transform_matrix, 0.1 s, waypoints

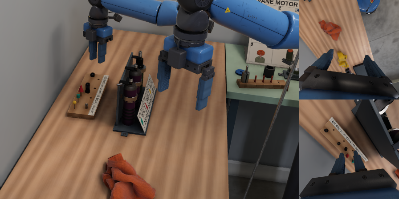R 302 -720 160, 0 1 -100, -10 99 1, 29. L 626 -121 389, 0 0 -100, 0 100 0, 94. Base. Camera 1371 384 881, -68 -54 -50, -66 75 8
right matrix: -0.995 -0.101 -0.004 0.302 -0.101 0.995 0.008 -0.720 0.003 0.008 -1.000 0.160; gripper: 0.029
left matrix: -1.000 0.000 0.000 0.626 0.000 1.000 0.000 -0.121 0.000 0.000 -1.000 0.389; gripper: 0.094
base: 0.000 0.000 0.000

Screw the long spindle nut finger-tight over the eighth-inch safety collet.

right matrix: -0.965 -0.264 -0.002 0.320 -0.264 0.965 -0.005 -0.734 0.003 -0.004 -1.000 0.148
left matrix: -1.000 0.000 0.000 0.626 0.000 1.000 0.000 -0.122 0.000 0.000 -1.000 0.388
